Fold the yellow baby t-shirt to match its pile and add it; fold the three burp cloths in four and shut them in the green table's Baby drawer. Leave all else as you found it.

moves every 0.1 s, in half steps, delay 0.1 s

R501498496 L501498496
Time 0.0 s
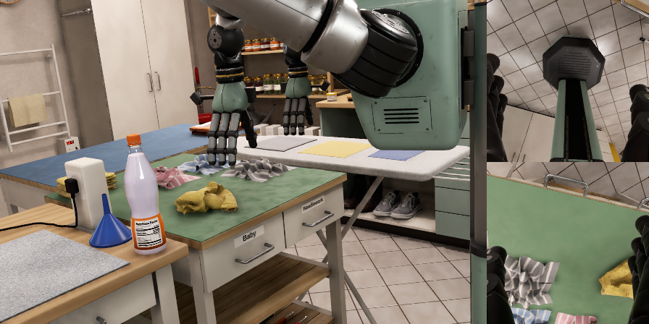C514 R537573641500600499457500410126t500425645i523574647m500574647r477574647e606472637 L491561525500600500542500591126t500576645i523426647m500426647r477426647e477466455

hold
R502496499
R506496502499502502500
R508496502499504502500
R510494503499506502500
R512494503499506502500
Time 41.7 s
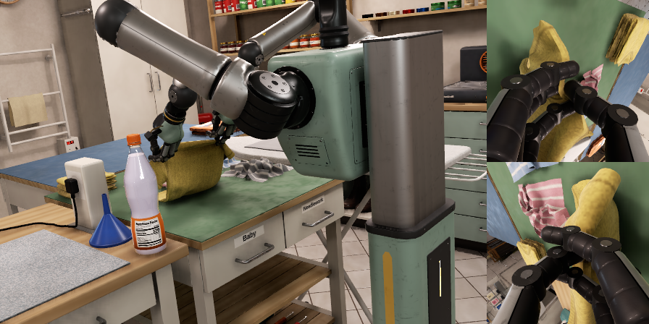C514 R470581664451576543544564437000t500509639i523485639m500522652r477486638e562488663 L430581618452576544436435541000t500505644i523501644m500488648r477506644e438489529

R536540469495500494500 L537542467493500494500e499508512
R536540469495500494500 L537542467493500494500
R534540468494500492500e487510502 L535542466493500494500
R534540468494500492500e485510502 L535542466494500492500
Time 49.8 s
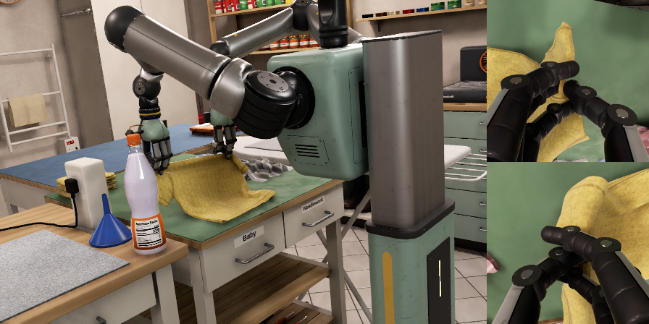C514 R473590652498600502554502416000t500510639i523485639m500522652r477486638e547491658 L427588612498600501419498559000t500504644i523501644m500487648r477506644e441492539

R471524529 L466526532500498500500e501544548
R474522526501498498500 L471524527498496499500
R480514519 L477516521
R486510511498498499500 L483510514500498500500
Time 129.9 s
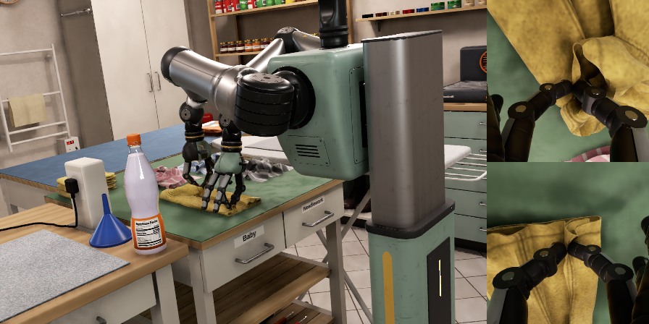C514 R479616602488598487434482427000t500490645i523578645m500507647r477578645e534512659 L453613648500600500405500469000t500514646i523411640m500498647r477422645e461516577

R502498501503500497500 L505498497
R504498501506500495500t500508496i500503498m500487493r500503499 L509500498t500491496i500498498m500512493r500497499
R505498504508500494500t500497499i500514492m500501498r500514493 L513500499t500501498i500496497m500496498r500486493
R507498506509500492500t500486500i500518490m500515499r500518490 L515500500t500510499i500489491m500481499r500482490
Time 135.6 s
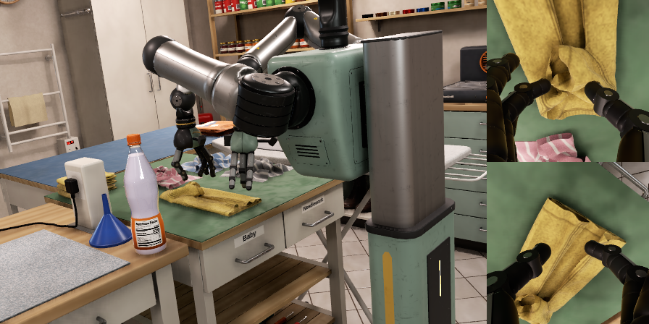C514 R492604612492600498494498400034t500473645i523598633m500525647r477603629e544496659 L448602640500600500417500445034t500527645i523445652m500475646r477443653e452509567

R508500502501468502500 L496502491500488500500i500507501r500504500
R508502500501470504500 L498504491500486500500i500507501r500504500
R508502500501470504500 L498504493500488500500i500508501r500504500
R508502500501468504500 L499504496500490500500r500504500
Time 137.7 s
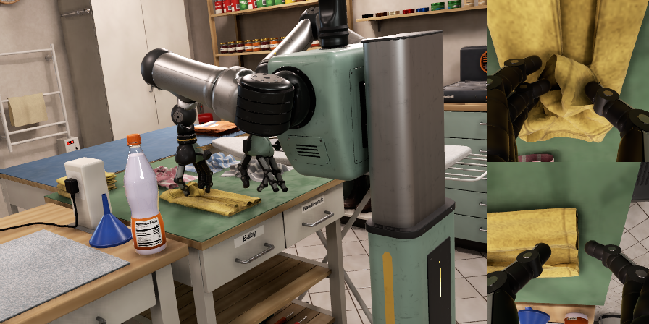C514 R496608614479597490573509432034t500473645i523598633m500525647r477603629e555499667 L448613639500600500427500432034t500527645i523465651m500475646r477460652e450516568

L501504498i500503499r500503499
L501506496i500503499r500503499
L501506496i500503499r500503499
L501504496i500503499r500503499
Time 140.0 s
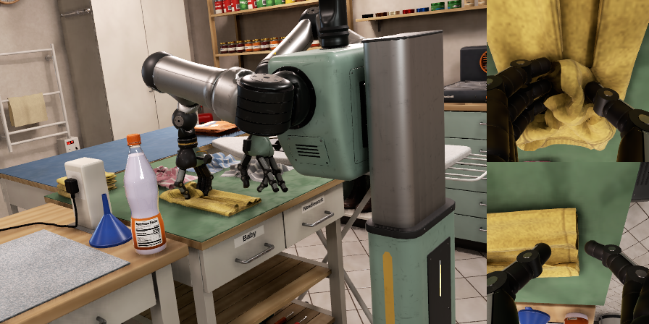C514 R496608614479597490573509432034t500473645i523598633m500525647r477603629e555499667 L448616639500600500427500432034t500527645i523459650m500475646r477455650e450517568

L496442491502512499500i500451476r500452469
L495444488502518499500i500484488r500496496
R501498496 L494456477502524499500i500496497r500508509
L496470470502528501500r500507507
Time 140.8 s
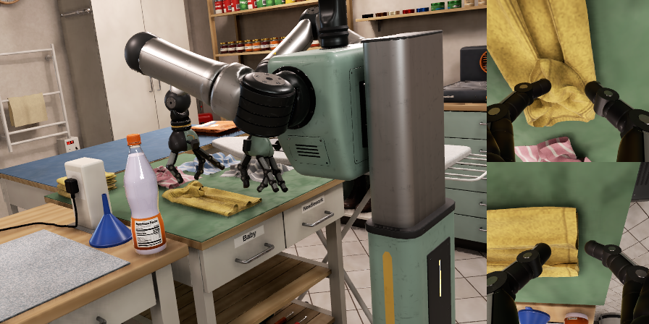C514 R496608613479597490573509432034t500473645i523598633m500525647r477603629e555499667 L446600629501600504408502461034t500527645i523397629m500475646r477397629e442504553

L508486442504530499500
L512488443504530499500
L518492447502532499500
L520494452502532499500
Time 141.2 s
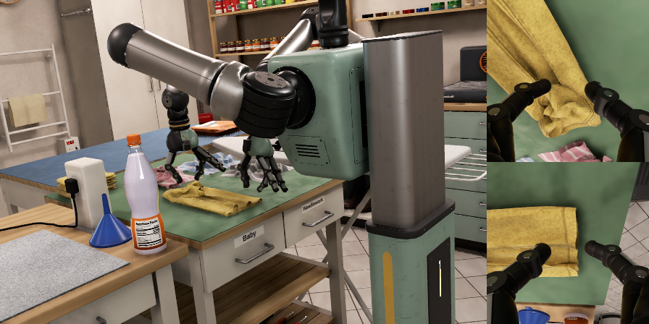C514 R496608613479597490573509432034t500473645i523598633m500525647r477603629e555499667 L449597617502600507401503484034t500527645i523397629m500475646r477397629e437499541

L523496457504530499500
L527496464504530501500
L532498468506530502500
L536500471506530502500e496492478
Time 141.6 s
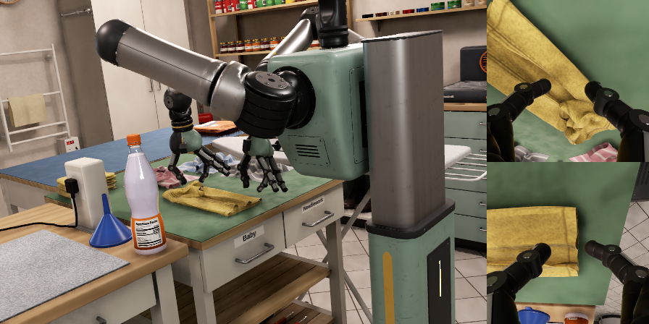C514 R496608613479597490573509432034t500473645i523598633m500525647r477603629e555499667 L454597608503600509400503508034t500527645i523397629m500475646r477397629e434498533

L537502471508530502500e497492480
L540504470508530502500
L544506471508532502500
L544508471508532502500
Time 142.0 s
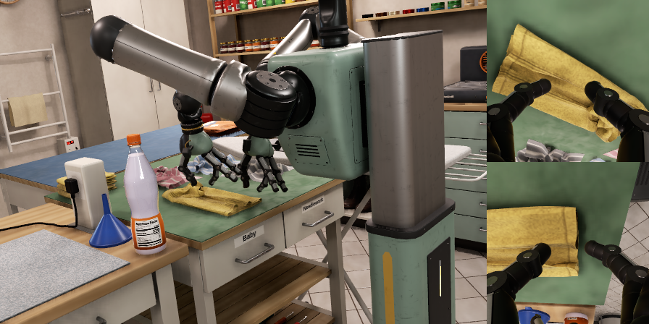C514 R496608613479597490573509432034t500473645i523598633m500525647r477603629e555499667 L461598603504599514404500528034t500527645i523397629m500475646r477397629e434497529

L543510473508530502500
L543512475506530502500
L542512477506530502500
L540516478508528502500e498504499
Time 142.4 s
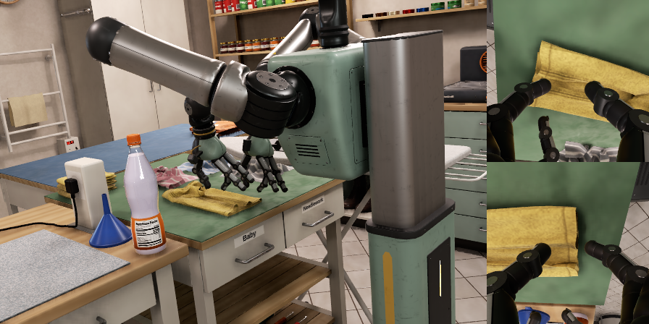C514 R496608613479597490573509432034t500473645i523598633m500525647r477603629e555499667 L470600597506598518413496550034t500527645i523397629m500475646r477397629e433497527

L534520483506524502500
L529524487504518501500
L524530490
L516530494
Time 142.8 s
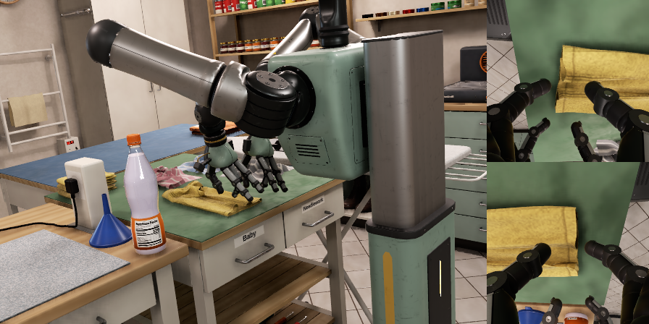C514 R496608613479597490573509432034t500473645i523598633m500525647r477603629e555499667 L478605594507598521424492565034t500527645i523397629m500475646r477397629e432499528

L509518498
L504504499
hold
hold
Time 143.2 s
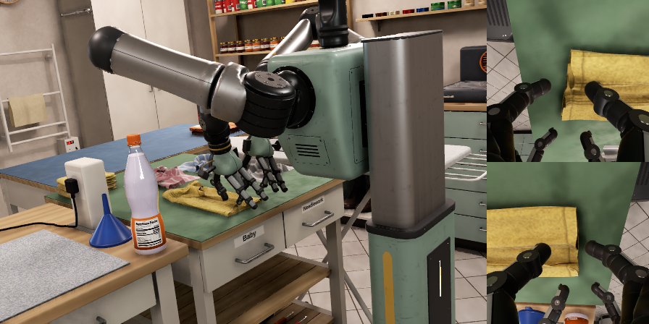C514 R496608613479597490573509432034t500473645i523598633m500525647r477603629e555499667 L480609594508597521424492565034t500527645i523397629m500475646r477397629e432502531

hold
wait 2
L502500501
hold
hold
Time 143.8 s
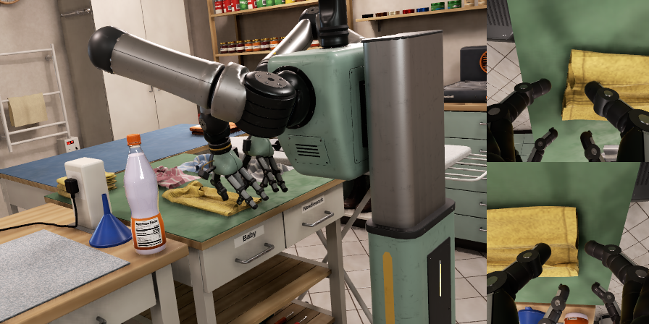C514 R496608613479597490573509432034t500473645i523598633m500525647r477603629e555499667 L480609594508597521424492565034t500527645i523397629m500475646r477397629e432502531

hold
R502506499 L500504500
R502514499 L500510500
R503522497 L498516499
R503526497e484512497 L498520499
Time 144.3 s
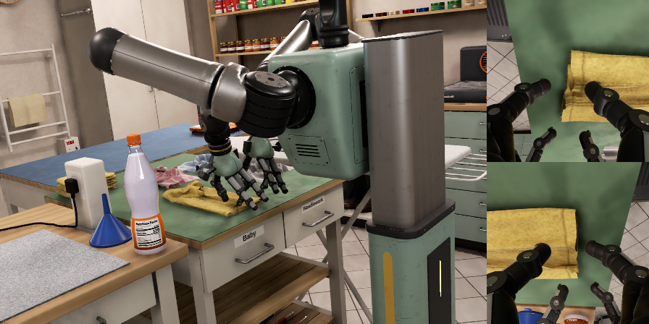C514 R496609613479597490573509432034t500473645i523598633m500525647r477603629e554500667 L480610594508597521424492565034t500527645i523397629m500475646r477397629e432503531

R503524497e486512498 L498520501502500501500
R505522497502498501500 L498518499
R505518497 L498514499
R503512497 L500510500
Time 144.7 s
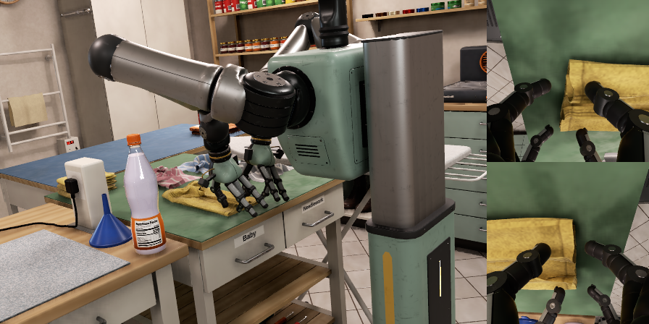C514 R497615613479597490573509432034t500473645i523598633m500525647r477603629e552503667 L479615594508597521425492565034t500527645i523397629m500475646r477397629e431506532

hold
hold
hold
hold
R502500501
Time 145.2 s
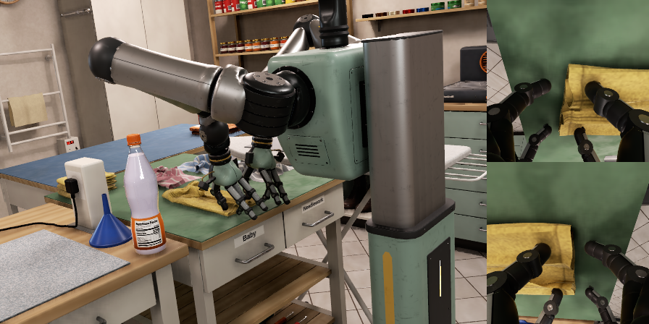C514 R497617613479597491573509433034t500473645i523598633m500525647r477603629e551504667 L479616594508597521425492565034t500527645i523397629m500475646r477397629e430507533

R502502501 L501500498
R501502498 L501502498
R501502498 L502504499
R501504498 L502504501
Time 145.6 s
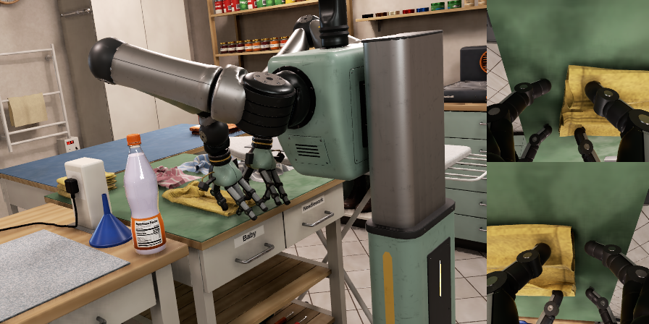C514 R497618613479597491573509433034t500473645i523598633m500525647r477603629e550504667 L479617594508597521425492565034t500527645i523397629m500475646r477397629e430508533

R502504499 L502504501
R502504499
L501504498
hold
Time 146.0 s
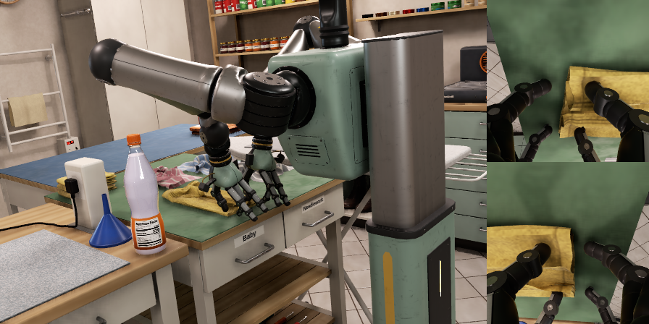C514 R497618613479597491573509433033t500473645i523598633m500524646r477603629e550505667 L479617594508597521425492565034t500527645i523397629m500476646r477397629e430508533

Lm500499501
Rm500502501 L500502500
hold
Lm500498502
Rt500502500m500500501 Lt500498500m500500501
Rt500505500m500497501 Lt500495500m500503501
Lm500504501
Rt500505500m500496501 Lt500495500
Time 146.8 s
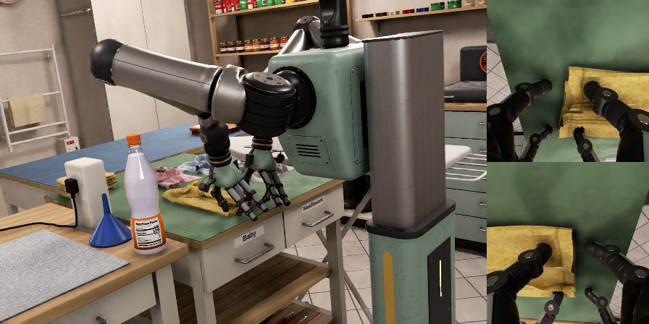C514 R497618613479597490573509433031t500475645i523598633m500523646r477603629e550505667 L479617594508597521425492565031t500525645i523397629m500476646r477397629e430508533

Rt500505500m500496500 Lt500495500m500505500
Rt500505500m500495500 Lt500495500m500505500
Rt500505500m500495500 Lt500495500m500505500
Rt500505500 Lt500495500m500505500
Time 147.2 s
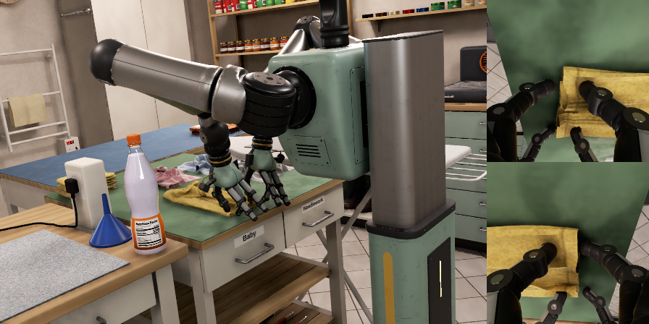C514 R497618613479597490573509432021t500481645i523598633m500519646r477603629e550505667 L479618594508597521425492565021t500519645i523397629m500481646r477397629e430508533

Rt500506500m500496501 Lt500495500m500504500
Rt500506500m500496501 Lt500495500m500504500
Rt500506500m500496501 Lt500495500m500504500
Rt500506500m500495500 Lt500495500m500504501
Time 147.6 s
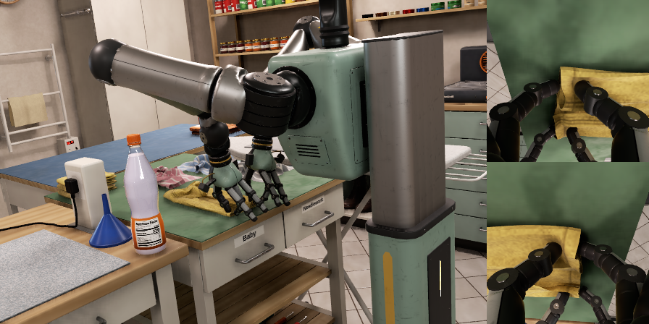C514 R497618613479597491573509432012t500486645i523598633m500515647r477603629e550505667 L479618594507597522424491565012t500515645i523397629m500485646r477397629e430508533

Rt500506500m500494500 Lt500495500m500504501
Rt500506500m500494500 L503504497500502500500t500494500m500505500
Rm500494499 Lt500494500m500506500
Rt500501499m500494499 L501502498t500494500m500506500
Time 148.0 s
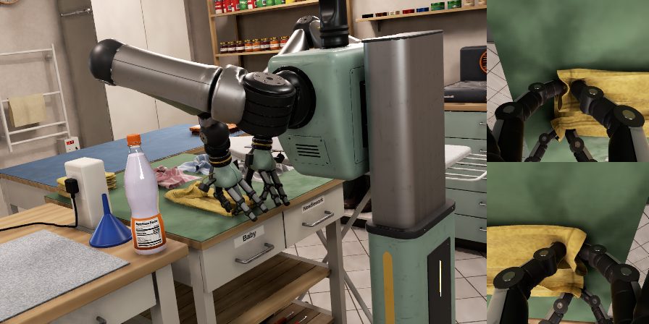C514 R497618613479597491573510432003t500490646i523598633m500510647r477603629e550505667 L479618594507597522425491565003t500510645i523397629m500490647r477397629e430508533

Rm500494499 Lt500499500m500506500
Rm500494499 L503504497t500500499m500507499
Rm500493499 Lm500508499
Lm500508499
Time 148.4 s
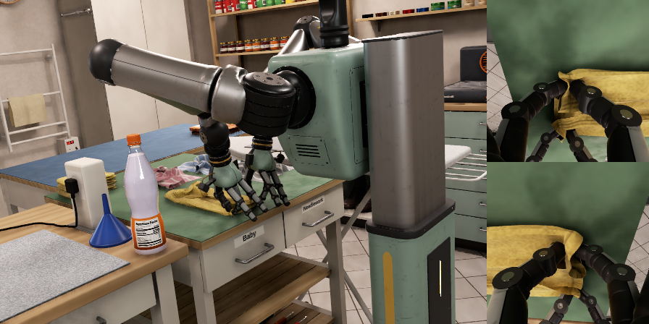C514 R497618613479597491573510433002t500489645i523598633m500508647r477603629e550505667 L479617594507597522425491566001t500511646i523397629m500492648r477397629e430508533

R502504501m500493499 Lt500495498m500505497
Rt500505498m500493497r500499501 L500502500t500491497i500502502m500510495r500504503
Rt500509496i500502499m500488494r500495504 Lt500487495i500506505m500515492r500506505
Rt500513495i500498502m500483491r500494505 L501504498t500487495i500508506m500517492r500506505
R502502501t500512495i500495504r500494505 Li500507506r500506505
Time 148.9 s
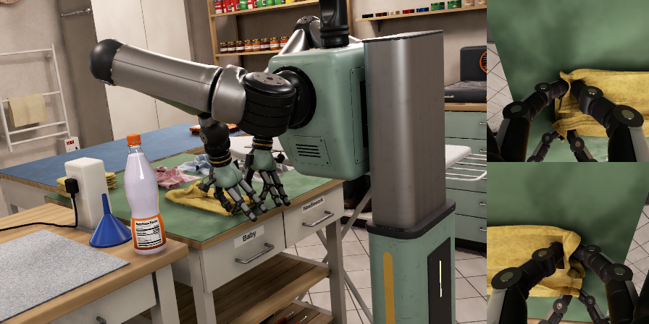C514 R497618613479597491573509433001t500488645i523598633m500507647r477602630e550505667 L479617594508597522425491566000t500511646i523399631m500493647r477400631e430508533

R502502499i500493505r500494505 L501502498i500506505r500506505
Ri500493505r500494505 Li500507505r500507505
Rr500493505 Lr500507504
R502504501i500494504r500493504 Lr500507504
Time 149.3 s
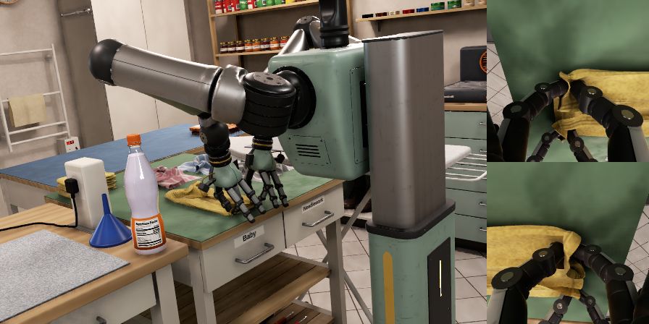C514 R497618613479597491573509433000t500489645i523592638m500507647r477594636e550505667 L479617594508597522425491566000t500511646i523407637m500493647r477407637e430508533

Rr500494504 L501504498i500505503r500507504
Rr500493504 Li500505503r500507504
Rr500493504 Li500505503r500507504
Rr500495502
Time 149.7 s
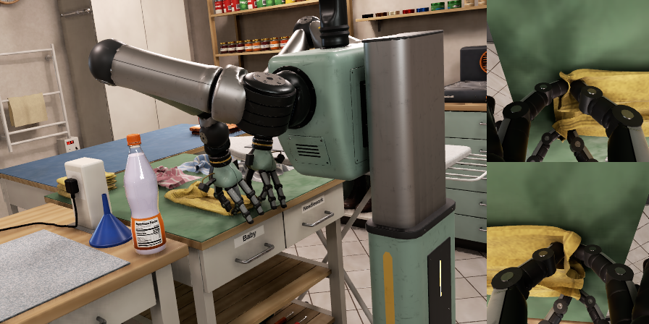C514 R497618613479597491573510433000t500489645i523586642m500507647r477586642e550505667 L479617594508597522425491566000t500511646i523414642m500493647r477417643e430508533

Rr500496502 Li500502501r500504502
R502502499r500497501 L501502498i500502501
Rr500496502
Li500502501
Lr500501500
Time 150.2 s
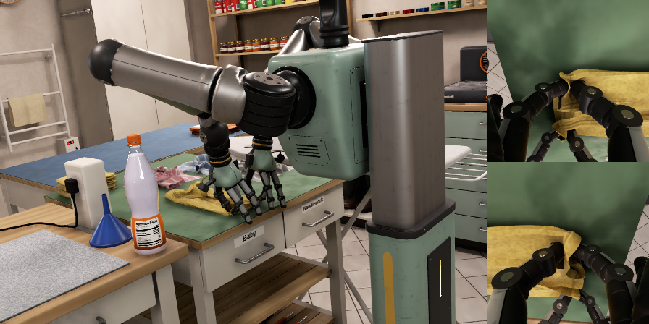C514 R497618613479597491573509433000t500489645i523586642m500507647r477579645e550505667 L479617594508597522425491566000t500511646i523417643m500493647r477421645e430508533

hold
R502502501
R502498501499500498500 L501498498i500501500
R500492500 L501492498
R499486502 L500486500i500501500
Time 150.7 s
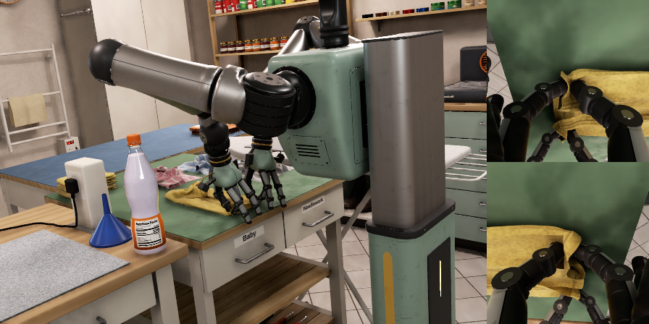C514 R497618613480597490573508432000t500489645i523586642m500507647r477578645e550505667 L479617594508597522425491566000t500511646i523419644m500494647r477422645e430508533

R499482502t500509497m500488495 L500482500499498502500t500490496i500502501m500512494
R500482500t500507498i500501499m500491497r500502499 L500480500498498501500t500493497i500501500m500509496r500498499
R500482500501502498500i500502498r500505498 L500482500i500498499r500495498
R500486500m500491496r500506497 L500486500i500495498r500494497
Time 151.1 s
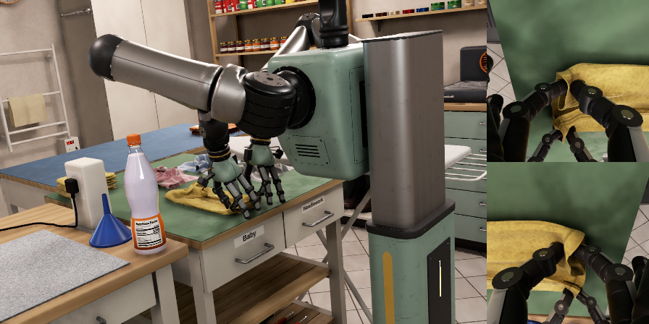C514 R497614613480598490573508432001t500489646i523586642m500507648r477578645e552503667 L478613595507598521424492565000t500511646i523421645m500493647r477422645e431506532

R500490500i500500499r500506497 L500490500i500494497r500495497
Ri500499501 Lr500496498
Ri500499501r500503498
Li500498499r500498499
hold
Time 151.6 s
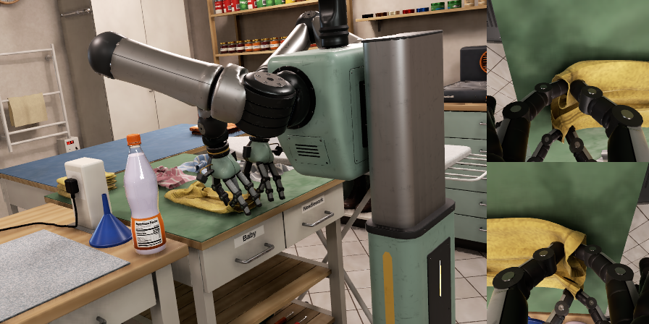C514 R496613614481598490573508432001t500489646i523586641m500507648r477585641e553502667 L478612595507598521424492565000t500511646i523414641m500493647r477414641e431504532

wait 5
Ri500500499
hold
hold
Ri500501500
hold
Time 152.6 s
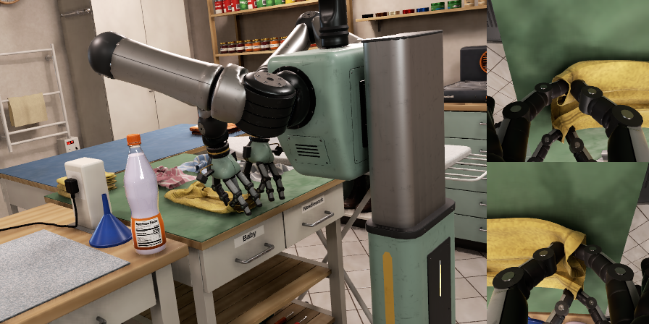C514 R496613614481598490573508432001t500489646i523586641m500507648r477586641e552502667 L478612595507598521424492565000t500511646i523414641m500493647r477414641e431504532

R498492501 L498492499
R494482505 L494482505
R489472509 L489472509
R485464515498498499500 L485464515
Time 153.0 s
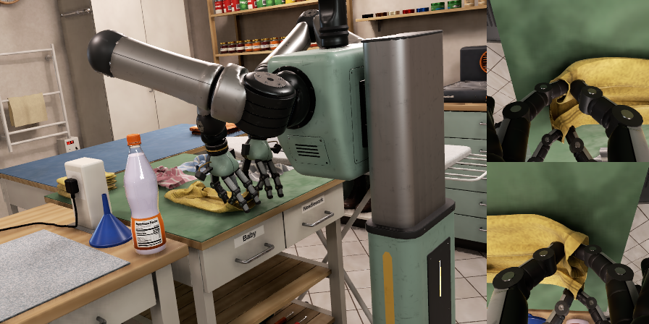C514 R495610615481598490573508432001t500489646i523587641m500507648r477586641e553501667 L477609596507598521424492565000t500511646i523414641m500493647r477414641e431504531

R482460518 L480462519
R479462521 L479464521499500498500
R477466521e510482495 L479466521e507484492
R475470520e506484493 L477470521e507484496
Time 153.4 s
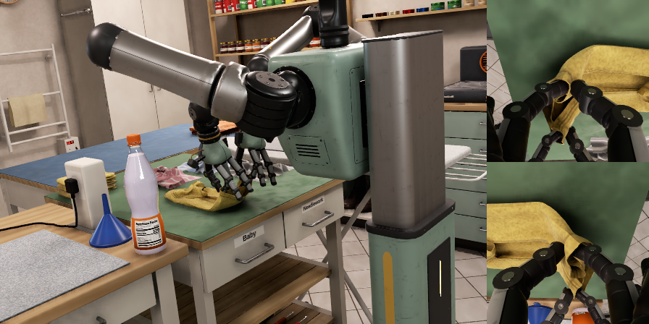C514 R490601620481598489573507432001t500489646i523586641m500507648r477586641e558496666 L472601601508598520424493565000t500511646i523414641m500494647r477414641e432499527

R475474522e503490497 L475474522500502500500e506490500
R474476524498500499500e501494498 L474476526e503494503
R474476526e497494497 L473478528499500498500e504494507
R471478527e493494494 L471478529
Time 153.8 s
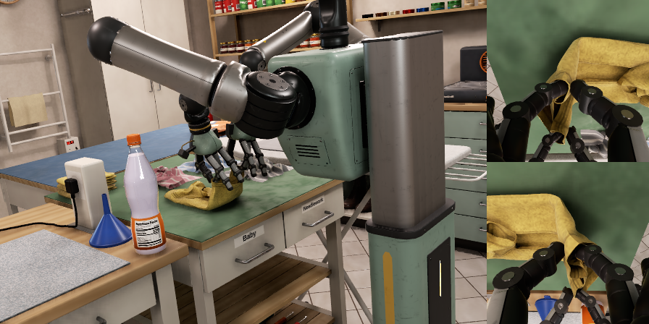C514 R484596625482598488573506432001t500489646i523586641m500507648r477586641e558494665 L466596606510598519425494566000t500511646i523414641m500494647r477414641e433497528

R469480528500500500500 L469478528
R468480530499500498500 L469480528
R468482530 L468484530498502499500
R468486530 L468486532
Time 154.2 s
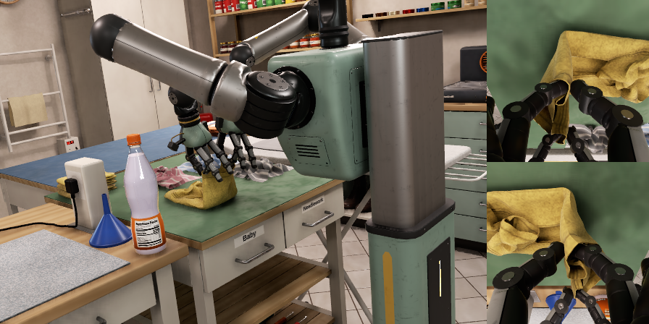C514 R477592631483598488574504432001t500489646i523586641m500507648r477586641e557493664 L460592612510598519425495566000t500511646i523414641m500494647r477414641e434496529

R468488530500498500500 L468488532
R468492530 L468492530500500500500
R469496528498500499500 L469496528
R468500530 L468500530499500498500
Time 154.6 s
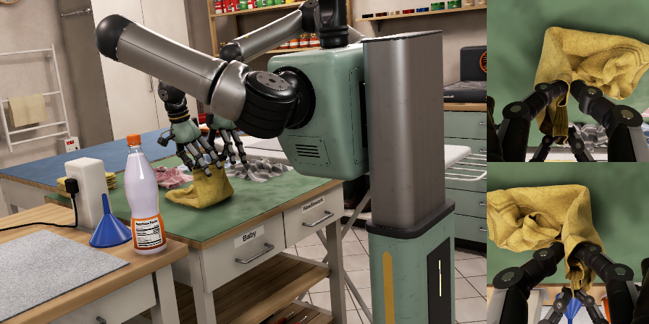C514 R469591639483598486574503433001t500489646i523586641m500507648r477586641e552494663 L451590620511598518425496566000t500511646i523414641m500494647r477414641e436496535

R470504531 L468504530
R468506530501500498500 L468508530
R468508530e463510485 L468510530500500500500
R468510530498500499500e465512486 L468512530
